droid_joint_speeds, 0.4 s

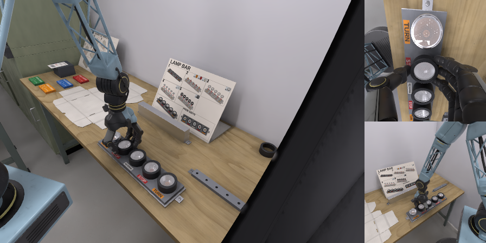R joints 13 25 5 136 -8 18 24, 499 -72 905, 2 -1 -100, 90 -43 2, 63, tips 0 -46 175, 30 28 178, 0 41 178, -30 27 177. Torso joints 528. Camera -54 -470 1487, 79 22 -58, 30 -95 4

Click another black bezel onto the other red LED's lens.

[-0.01, 0.04, -0.01, 0.00, -0.01, -0.04, 0.00, 0.68, 0.000, 0.000, 0.000, 0.000, 0.000, 0.000, 0.000, 0.000, 0.000, 0.000, 0.000, 0.000, -0.001]
